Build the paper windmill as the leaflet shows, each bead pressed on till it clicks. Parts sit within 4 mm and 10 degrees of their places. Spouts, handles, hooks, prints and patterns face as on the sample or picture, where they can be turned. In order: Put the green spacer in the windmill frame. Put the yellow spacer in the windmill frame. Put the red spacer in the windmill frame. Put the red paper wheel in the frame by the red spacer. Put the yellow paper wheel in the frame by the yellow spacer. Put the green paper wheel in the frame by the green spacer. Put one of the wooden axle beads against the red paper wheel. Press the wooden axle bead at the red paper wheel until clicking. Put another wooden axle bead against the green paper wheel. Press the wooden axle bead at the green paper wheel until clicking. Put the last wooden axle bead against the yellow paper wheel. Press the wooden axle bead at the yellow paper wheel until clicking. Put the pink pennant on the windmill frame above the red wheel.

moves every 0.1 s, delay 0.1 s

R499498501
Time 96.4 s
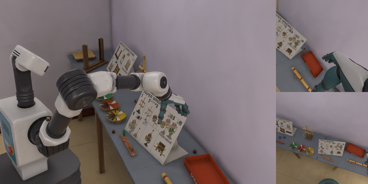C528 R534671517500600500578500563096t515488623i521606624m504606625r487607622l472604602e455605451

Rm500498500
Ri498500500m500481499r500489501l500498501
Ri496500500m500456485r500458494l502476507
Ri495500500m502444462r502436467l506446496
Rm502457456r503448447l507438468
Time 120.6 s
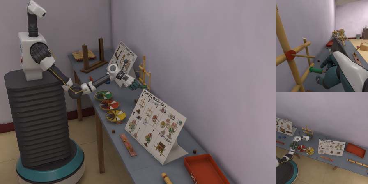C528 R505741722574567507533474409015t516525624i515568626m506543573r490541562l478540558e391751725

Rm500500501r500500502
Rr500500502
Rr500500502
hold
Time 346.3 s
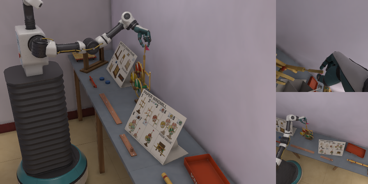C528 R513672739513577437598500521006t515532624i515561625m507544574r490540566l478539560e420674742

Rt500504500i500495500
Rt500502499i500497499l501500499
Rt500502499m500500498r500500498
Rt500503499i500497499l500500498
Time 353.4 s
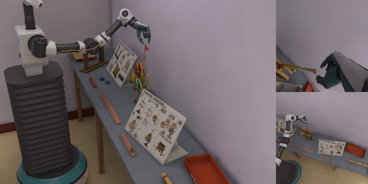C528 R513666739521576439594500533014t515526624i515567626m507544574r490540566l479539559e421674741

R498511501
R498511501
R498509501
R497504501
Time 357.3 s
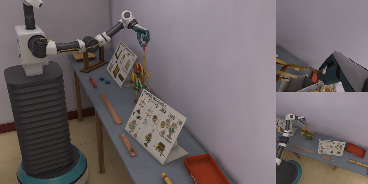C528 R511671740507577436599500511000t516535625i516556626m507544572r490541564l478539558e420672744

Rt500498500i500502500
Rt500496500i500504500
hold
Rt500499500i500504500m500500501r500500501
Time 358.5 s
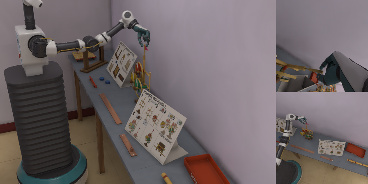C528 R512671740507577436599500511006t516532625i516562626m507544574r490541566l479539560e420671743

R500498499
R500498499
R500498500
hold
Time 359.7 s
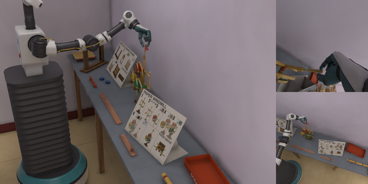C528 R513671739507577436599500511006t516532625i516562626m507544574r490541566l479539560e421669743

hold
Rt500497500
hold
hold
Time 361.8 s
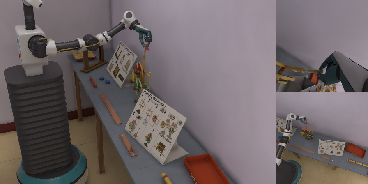C528 R514672739507577436599500511000t515535625i516558626m507544574r490541566l479539560e421668743

hold
hold
hold
R494498501r500500499
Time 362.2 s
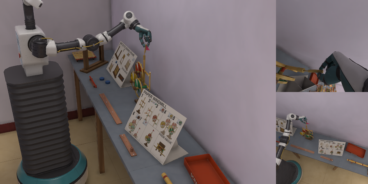C528 R514672739507577436599500511000t515536624i516557625m507544572r490541564l479539558e421668743

R491497501
R489497502
R490496501
R493497501
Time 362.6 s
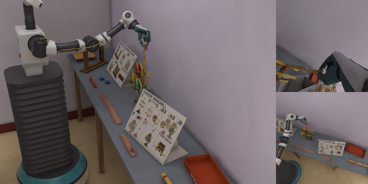C528 R512672740507577436599500511000t515536624i516557625m507544572r490541563l479539558e420671743

hold
hold
hold
Rt500502500i500498500
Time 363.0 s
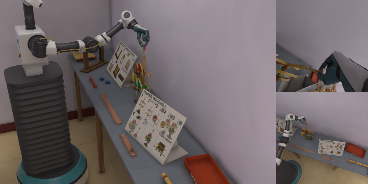C528 R510671740507577436599500511000t515536624i516557625m507544572r490541563l479539558e420672744

Rt500501500i500499500
Rt500499500i500501500
Rt500497500i500503500
hold
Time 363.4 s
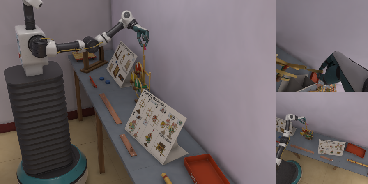C528 R510671740507577436599500511001t515535625i516558626m507544572r490541563l479539558e420672744

Ri500502500
Rm500500501r500500501l500500501
Rm500500502r500500502
Ri499501500
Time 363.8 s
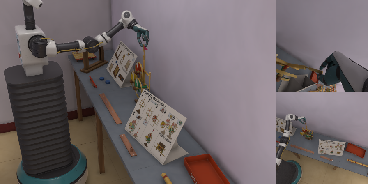C528 R511671740507577436599500511005t515533625i516560626m507544572r490541563l479539558e420672744

R499498500r500500502l500500501
R500498499i500501500
R501498499
R501498500
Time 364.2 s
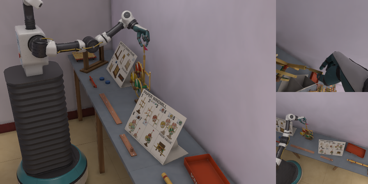C528 R511671740507577436599500511005t515533625i515561626m507544574r490541566l478539559e420672743

R501498500
R501498500
hold
R500498500
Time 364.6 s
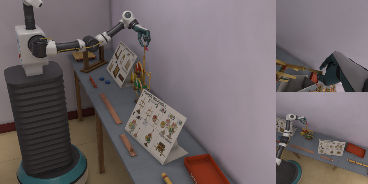C528 R512671739507577436599500511005t515533625i516561626m507544574r490541566l478539559e420671743

R500498500
R500498500
R500498500
R500498500
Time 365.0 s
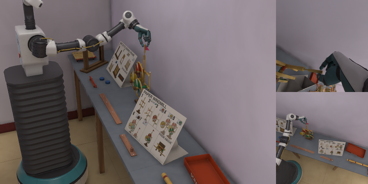C528 R513671739507577436599500511005t515533625i516561626m507544574r490541566l478539559e421670743

hold
hold
hold
Rt500495500i499505500
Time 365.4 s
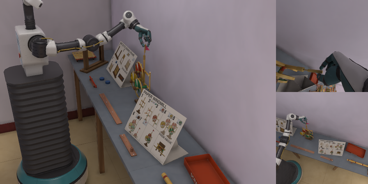C528 R513671739507577436599500511005t515533625i516561626m507544574r490541566l478539559e421669743

Rt500493500i499506500
Rt500494500
Ri500503500
hold
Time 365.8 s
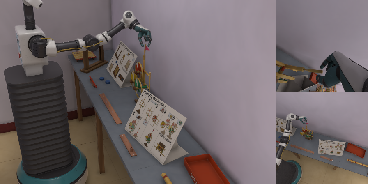C528 R513671739507577436599500511013t515527625i515566626m507544574r490541566l478539559e421669743

hold
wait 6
R498492500
R498485500
R498478500500497500500
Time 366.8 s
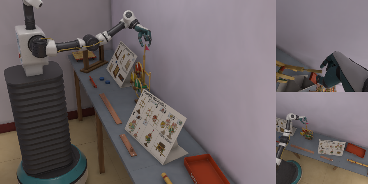C528 R513670739507577436599500511015t515526625i515567626m507544574r490541566l478539559e421669743

R498476500500494500500
R498479500500490499500
R498485500500487499500
R498496500500486500500
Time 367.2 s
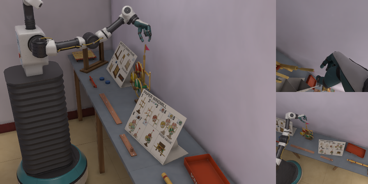C528 R514662739514577437598500521015t515526625i515567626m507544574r490541566l478539559e421665742

R498503499500489500500
R498508500500494500500
R498508500
R497504501
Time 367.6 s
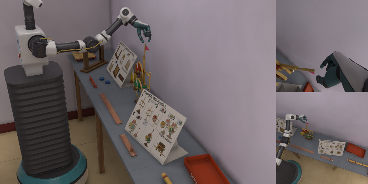C528 R514664739522577439594500533015t515526625i515567626m507544574r490541566l478539559e421671741

hold
hold
hold
R498502500
R498506501
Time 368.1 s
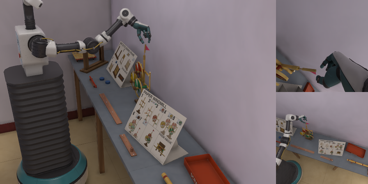C528 R514665739521577439594500533015t515526625i515567626m507544574r490541566l478539559e421673741

R498510501
R497511501
R497511501
R497509501
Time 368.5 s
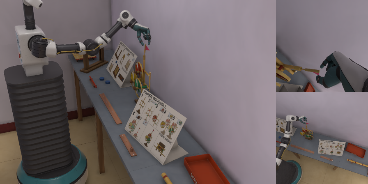C528 R513669739521577439594500533015t515526625i515567626m507544574r490541566l478539559e421677741

R497504501
hold
hold
hold
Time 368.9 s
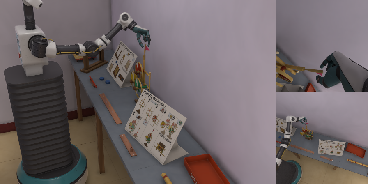C528 R513672739521577439594500533015t515526625i515567626m507544574r490541566l478539559e420679741

hold
R499499500t500502500i500498500m499500500
Rt500504499i500497499m499500499r500500499
Rt500504500i500496500m499500500r500499500
Rt500503499i500498499r500500499
Ri500499500m500500499r500500499l501500499
Rt500501500i500498500m500500501r499500500l501500500
R498498501m500500499r500500499l500500499
hold
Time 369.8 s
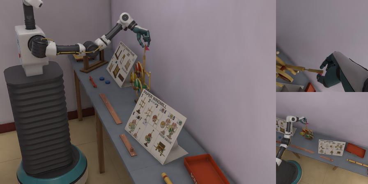C528 R513672739521577439594500533008t515531624i516563625m506544573r490540565l479539559e420679741

Rt500501500i500498500m501500500r500500501l500500501
Rm500499500r499500500l501500500
Rt500504500i500495500m500500502r500500501l500500501
Ri500495500
Rt500504500i500495500m500500501
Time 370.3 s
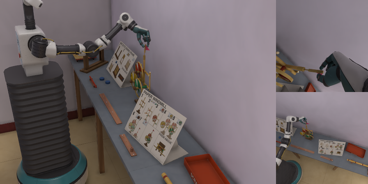C528 R513672739521577439594500533004t515533624i516560626m506543574r490540565l479539559e420679741

Rt500504500
Rt500501500
Ri500498499m500500499r500500499l501500499
Rt500502499i501496499m500500498
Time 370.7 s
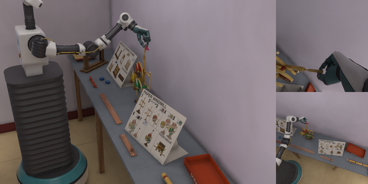C528 R513672739521577439594500533001t515535625i516557626m506543574r490540566l478539559e420679741

Rr500500498l501500498
Rm500500498
hold
hold
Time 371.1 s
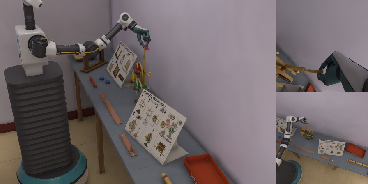C528 R513672739521577439594500533000t515534624i516556626m506543572r490540564l479539558e420679741

R497498501499503500500
R496498501499507500500
R496497502500509500500
R496497502500510500500
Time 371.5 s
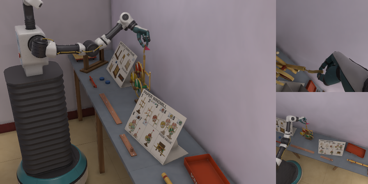C528 R512672739517576438596500527000t515534624i516556626m506544572r490540564l479539557e420678742

R496497502500510499500
R496498502500510499500
R497497502500510500500
R497497502500509500500
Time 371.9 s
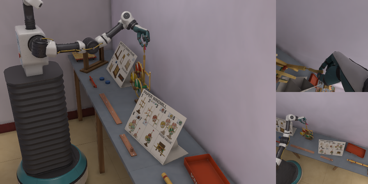C528 R511672740509576436599500514000t515534624i516556626m506544572r490540564l479539557e420674743

R497497501500506500500
hold
hold
hold
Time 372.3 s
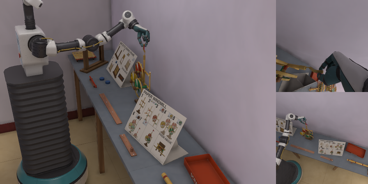C528 R511671740504576436600500506000t515534624i516556626m506544572r490540564l479539557e420670744

Rt501501500i500499500
Rt501500500i500499500
Rt500498500i500502500
Rt500497500i500503500
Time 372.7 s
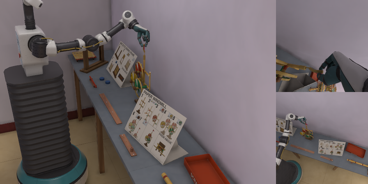C528 R511671740504576436600500507001t516534624i516556626m506543572r490540564l479539557e420670744

hold
Rt499499500i499504500m500500501r500500501
Rt500501500l500500501
Rm500500502r500500502l500500502
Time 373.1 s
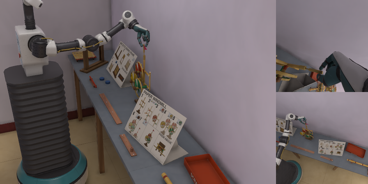C528 R511671740504576436600500507005t515531624i516560626m506544572r490540564l479539557e420670744

hold
R499498500
R500498499
R501498499
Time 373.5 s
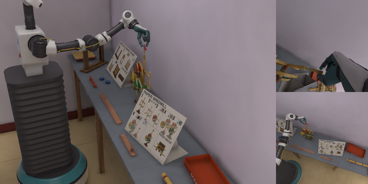C528 R511671740504576436600500507005t515533624i516561626m506544574r490540566l479539559e420670744

hold
R500498500
R500498500
R500498500
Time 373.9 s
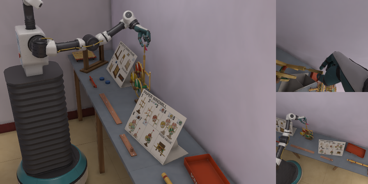C528 R512671739504576436600500507005t515533624i516561626m506544574r490540566l479539559e420669743

R499498500
R499498500
R500498500
hold
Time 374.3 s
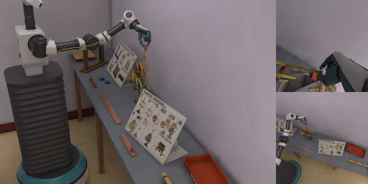C528 R513671739504576436600500507005t515533624i516561626m506544574r490540566l479539559e421668743

R499498500
hold
hold
hold
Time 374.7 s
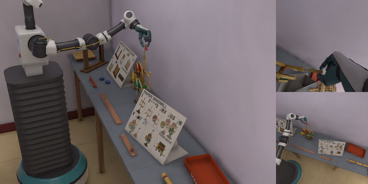C528 R513671739504576436600500507005t515533624i516561626m506544574r490540566l479539559e421667743

Rt500493500i500506500
hold
hold
Rt500498500
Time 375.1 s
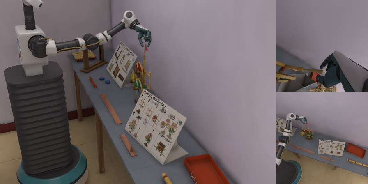C528 R513671739504576436600500507013t515527624i516566626m506544574r490540566l479539559e421667743

Ri499501500
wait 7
R496500504
R493501507
R493500506
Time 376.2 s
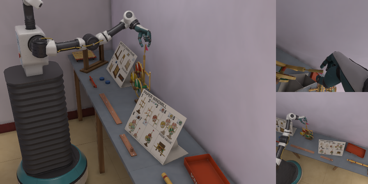C528 R513672740504576436600500507015t515526624i515567626m506544574r490540566l479539559e421667743

R495498502
R496498500
hold
R497498500
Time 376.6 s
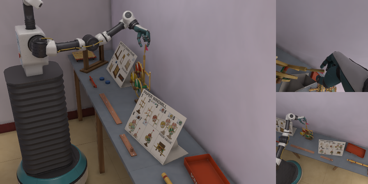C528 R511672741504576436600500507015t515526624i515567626m506544574r490540566l479539559e420669744

R497498500
R497498500
R497498500
R497498500
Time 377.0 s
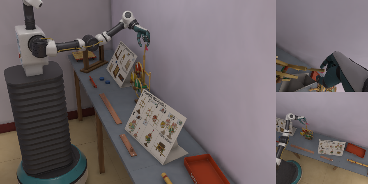C528 R511672741504576436600500507015t515526624i515567626m506544574r490540566l479539559e420670744

R497498500
R497498500
hold
R497498500
